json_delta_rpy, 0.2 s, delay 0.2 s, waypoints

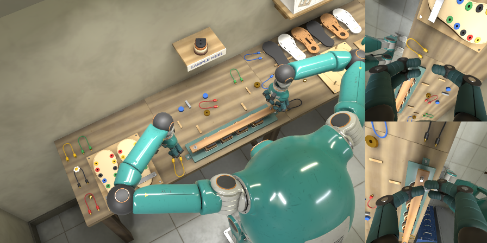R 351 -191 115, 1 0 -100, -95 -32 0, 2, tips 0 -11 129, 12 5 130, -12 11 131. L 374 302 143, 0 0 -100, 92 38 0, 19, tips 0 19 129, 12 -17 131, -12 -17 131. Base. Camera -198 455 1475, 44 -17 -88, -46 -88 -6

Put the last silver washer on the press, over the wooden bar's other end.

{"right": {"position": {"x": -0.1, "y": 15.2, "z": -4.8}, "rotation": {"roll": 0.4, "pitch": 0.0, "yaw": 4.5}, "grip": 0.00, "thumb": {"thumb_x": 0.0, "thumb_y": 3.2, "thumb_z": -2.4}, "index": {"index_x": 0.0, "index_y": 0.2, "index_z": 0.4}, "middle": {"middle_x": 0.0, "middle_y": -8.0, "middle_z": -5.0}}, "left": {"position": {"x": -0.3, "y": -0.3, "z": 0.0}, "thumb": {"thumb_x": 0.0, "thumb_y": 0.5, "thumb_z": 0.0}, "index": {"index_x": 0.0, "index_y": -0.1, "index_z": -0.1}, "middle": {"middle_x": 0.0, "middle_y": -0.1, "middle_z": -0.1}}, "base": {"forward": -0.6, "left": -0.1, "turn_left": 0.0}}
